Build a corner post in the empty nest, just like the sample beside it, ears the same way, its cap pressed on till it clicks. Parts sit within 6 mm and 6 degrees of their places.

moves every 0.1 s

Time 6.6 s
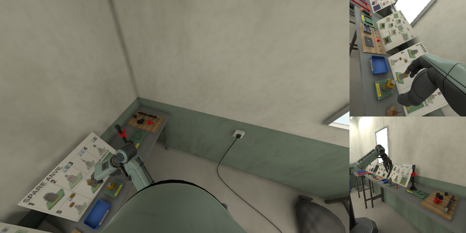C547 R407675301483598511407487465068t520513649i531600650m508599650r486548580e489668256 E498547

B535498442
B532498447
B529499454
B524499463
B518499471
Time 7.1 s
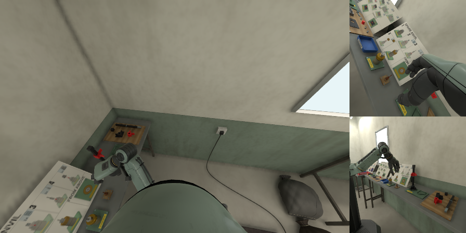C547 R406675301483598510407487465068t520513649i531600650m508599650r486548580e489668255 E498547

B511499481
hold
R499499497 B504500499
B511500500
B520500500
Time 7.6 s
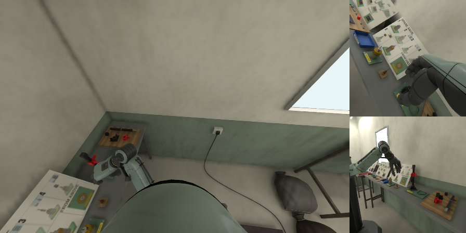C547 R406675302483598511407488464068t520513649i531600650m508599650r486548580e489668256 E498547

B528500501
B535500501
B541500501
B547500501
B552500501
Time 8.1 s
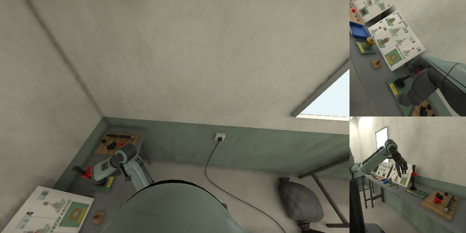C547 R406675301483598511407487465068t520513649i531600650m508599650r486548580e489668255 E498547

B556500500
B559500500
B561500500
B562500500
B561500500
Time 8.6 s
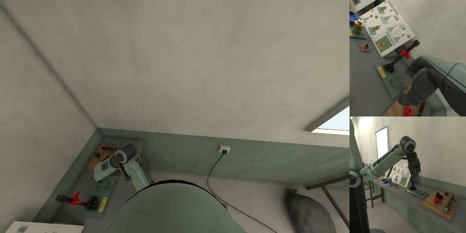C547 R406675301483598511407487465068t520513649i531600650m508599650r486548580e488668254 E498547

B560500500
B558500500
B554500500
B549500500
B544500500
